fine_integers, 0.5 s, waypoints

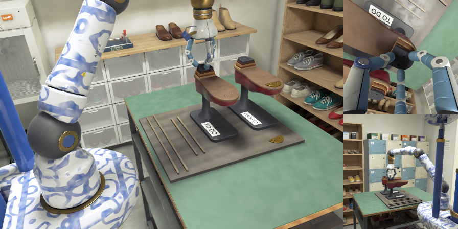R 543 247 228, 1 0 -100, 1 100 0, 34, tips 0 -21 146, 22 13 146, -24 14 146. Base. Camera 153 -591 566, 26 83 -50, 94 -34 -7
54299,24684,22754,80,31335,35,3387,0,-2122,14648,2206,1295,14621,-2425,1401,14598,0,0,0

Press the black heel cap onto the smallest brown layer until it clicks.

54287,24688,21168,-13,31385,197,1875,0,1824,11836,-2320,-1355,10418,2051,-1171,10623,-11,-9,0
